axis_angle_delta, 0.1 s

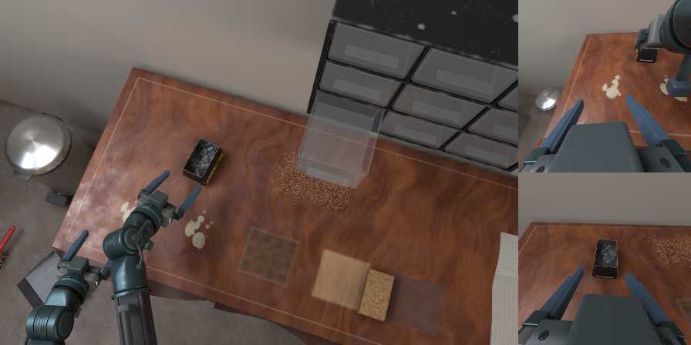R 884 197 87, 78 -12 -62, -14 -99 1, 80. L 699 325 88, 78 11 -62, 13 -99 0, 80. Camera 666 -72 1131, 28 9 -96, 31 -95 0

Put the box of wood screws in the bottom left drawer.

right position: 0.0 -0.1 -0.7; rotation: -0.27 -0.96 0.00 0.5; gripper: 8.0
left position: 0.0 0.0 -0.8; rotation: 0.10 -1.00 0.00 0.5
